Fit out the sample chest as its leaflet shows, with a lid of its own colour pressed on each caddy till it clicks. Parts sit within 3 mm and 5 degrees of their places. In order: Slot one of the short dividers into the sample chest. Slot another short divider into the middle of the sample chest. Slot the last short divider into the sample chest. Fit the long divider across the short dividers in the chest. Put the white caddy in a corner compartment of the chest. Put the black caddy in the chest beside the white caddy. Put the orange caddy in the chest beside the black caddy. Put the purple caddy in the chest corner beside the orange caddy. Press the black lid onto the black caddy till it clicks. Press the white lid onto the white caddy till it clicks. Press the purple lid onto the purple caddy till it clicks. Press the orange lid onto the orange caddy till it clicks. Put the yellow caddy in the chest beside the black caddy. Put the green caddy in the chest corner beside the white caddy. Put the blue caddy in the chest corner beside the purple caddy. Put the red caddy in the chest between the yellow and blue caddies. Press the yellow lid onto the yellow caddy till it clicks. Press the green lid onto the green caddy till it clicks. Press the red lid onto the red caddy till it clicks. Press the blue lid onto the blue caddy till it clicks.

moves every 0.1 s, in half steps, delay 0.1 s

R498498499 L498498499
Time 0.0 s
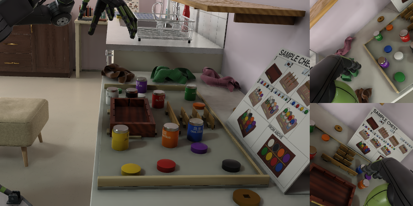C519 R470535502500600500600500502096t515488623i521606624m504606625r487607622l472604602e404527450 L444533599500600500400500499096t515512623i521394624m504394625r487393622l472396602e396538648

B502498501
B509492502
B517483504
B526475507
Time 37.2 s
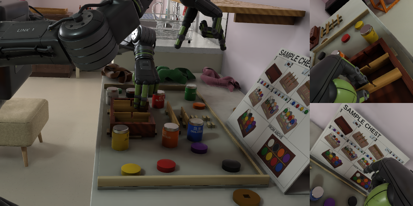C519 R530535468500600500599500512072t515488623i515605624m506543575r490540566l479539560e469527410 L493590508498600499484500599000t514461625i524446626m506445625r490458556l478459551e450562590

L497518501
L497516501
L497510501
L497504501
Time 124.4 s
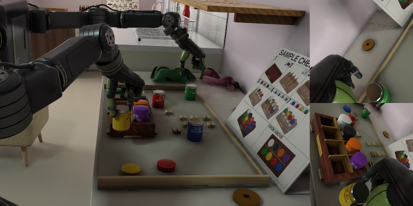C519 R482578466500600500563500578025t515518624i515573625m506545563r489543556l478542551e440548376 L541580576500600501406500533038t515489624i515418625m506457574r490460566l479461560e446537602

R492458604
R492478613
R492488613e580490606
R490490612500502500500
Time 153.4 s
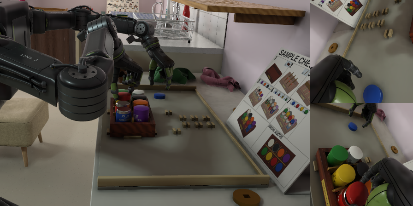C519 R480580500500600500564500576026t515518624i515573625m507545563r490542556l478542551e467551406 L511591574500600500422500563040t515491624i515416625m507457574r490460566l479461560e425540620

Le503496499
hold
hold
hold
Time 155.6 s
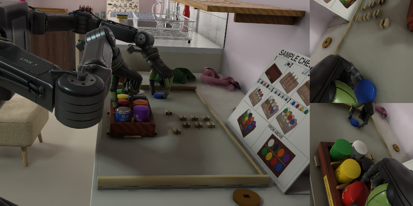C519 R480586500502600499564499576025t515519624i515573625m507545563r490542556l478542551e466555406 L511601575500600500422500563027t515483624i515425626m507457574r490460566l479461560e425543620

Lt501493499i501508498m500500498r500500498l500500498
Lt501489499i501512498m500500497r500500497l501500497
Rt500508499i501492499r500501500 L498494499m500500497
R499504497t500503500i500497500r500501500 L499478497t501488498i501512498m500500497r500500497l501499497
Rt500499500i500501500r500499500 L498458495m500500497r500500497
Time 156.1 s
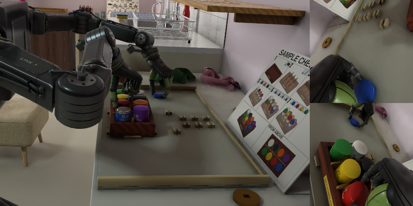C519 R480586500502600499564499576025t515519624i515573625m507545563r490542556l478542551e466555406 L511601575500600500422500563026t515482624i515427625m507457571r490460563l479461557e425543620

R497502496t500497500i500503500r500499500 L493434483t501488498m500500497l500500498
R497498496t500495500i500505500 L488418467502500501500m500500497r500500497l500500498
R497480496t500494500i500507500m500499505r500499504l500498504 L479422437
R500460491t500497500m500498507l500499503 L471440410m500500497r500499497l500499498e517468489
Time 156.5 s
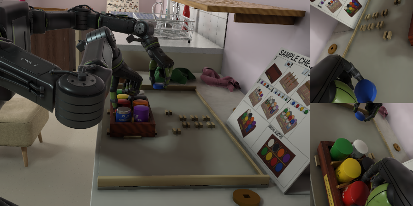C519 R480587499501600499565500576030t515516624i514576625m507545563r490542556l478542551e466555406 L510588572500600500422500563026t515482624i515427625m507456567r490460560l479460554e425538620

R507446465500504500500i500503500m500498508r500499507l501498506 L464464393e521472486
R516442436500510500500t500496500i500505500m500500506l501500503 L463482387e528478481
R523448410502514501500t500484500i500516500r500500504l500500503 L461490386m500499498r499499498l500499498
R526454396502514501500t501476499i501523499m500501502r500500502l500500502 L461490386498500499500
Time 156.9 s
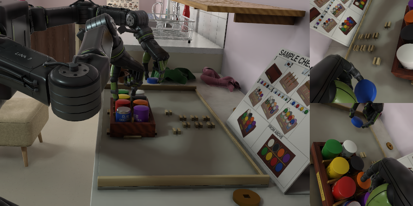C519 R482577492501600499567500574036t515512624i514582625m507543572r490540563l478540556e463549400 L503580550499600501422499563026t515482624i515427625m507456565r490459557l479459552e430532617

R527458390499516502500r500500502 L461492386
R527460390499516502500m500500501r500500502 L463492387
R525464398499516502500l501500501 L462492389e557480440
R523468410500514500500 L462492389
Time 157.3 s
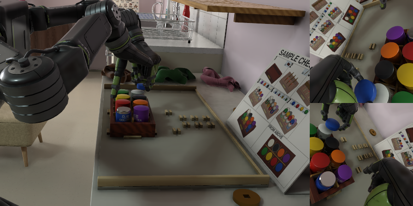C519 R488567468500600499576500566071t515488623i515604624m507544574r490540565l478540558e449544383 L494579525500600500422500563026t515482624i515427625m507455563r490458556l478458551e440530608

R517474434500510500500l500499501 L462490389
R509482457500506500500l500499501 L461490391497498501500
R504490480 L462492401e546484414
L468496415
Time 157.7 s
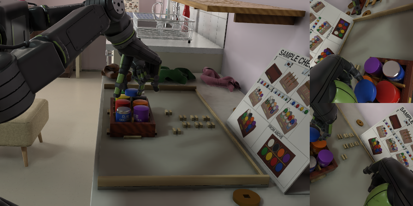C519 R492562453500600500581500559071t516488623i515604624m507543574r490540566l478539559e440541375 L486577500499600500422499562026t515482624i515427625m507455563r490458556l478458551e453526591

L476506442
L487516468
L494512490
hold
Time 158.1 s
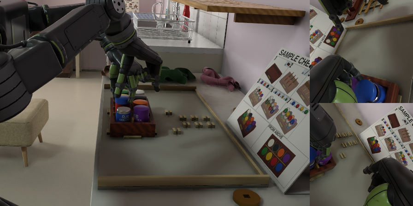C519 R492562452500600500581500559071t516488623i515604624m507543574r490540566l478539560e439541375 L481579486499600500422499562026t515482624i515427625m507455563r490458556l478458551e459525578

hold
hold
hold
hold
L498500504
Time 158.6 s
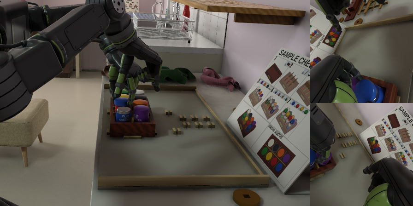C519 R492562452500600500581500559071t516488623i515604624m507543574r490540566l478539560e439541375 L481579486499600500422500562026t515482624i515427625m507455563r490458556l478458551e459526578

R497498505 L500500504
hold
hold
hold
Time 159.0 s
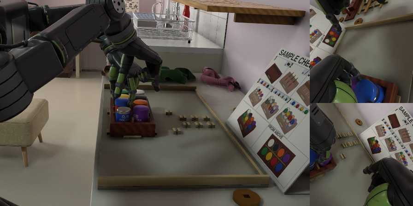C519 R492562453500600500581500559071t516488623i515604624m507543574r490540566l478539560e440541375 L481580486499600500422499562026t515482624i515427625m507455563r490458556l478458551e459526578

R497496501 L502508501
L506520501502500501500t500488498r500499500
L505520503
L499516502
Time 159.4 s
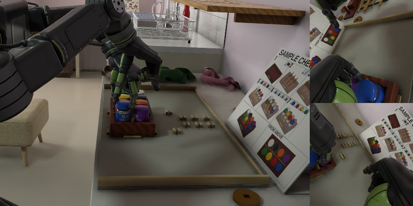C519 R492562452500600500581500559071t516488623i515604624m507543574r490540566l478539560e440541375 L483583486499600501422498562026t515482624i515427625m507455563r490458556l478458551e459527578

L497514501
L497512501
L499510502
L496512503
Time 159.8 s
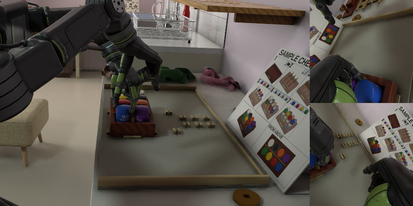C519 R492562452500600500581500559071t516488623i515604624m507543574r490540566l478539560e440541375 L483585486499600501422499562026t514482624i515427625m507455563r490457556l478458551e459530578

L498512504
hold
L498508504
hold
Lt500491499i501508499
L498506504t500497500i500503500
Lt500501500i500499500
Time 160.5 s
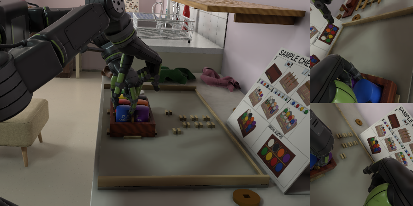C519 R492562452500600500581500559071t516488623i515604624m507543574r490540566l478539560e440541375 L483586486499600500422499562026t514483624i515427625m507455563r490457556l478458551e459530578

Lt500503500i500497500
L499498502t500505500i500495500
L498480504t500506500i500493500m500501505r500500503l500500503
L497462510t500503500m500500506r500501504l500501503e494470508
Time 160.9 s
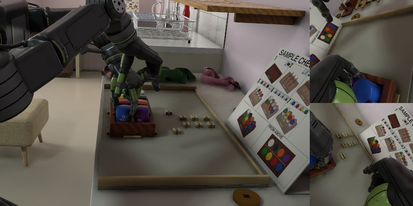C519 R492562452500600500581500559071t516488623i515604624m507543574r490540566l478539560e440541375 L483587486498600501422498562031t514486624i515424625m507455563r490457556l478458551e459531578

L496452537500496500500t501500500m500500506r500502507l501502506
L497448569500492500500t501504500i500495500m499500506r500501504l500501504
L497456596500490500500t501516500i501483500m499501505r500499504l500500503
L496466614500490500500t500523499i500477499r500500502l500500502
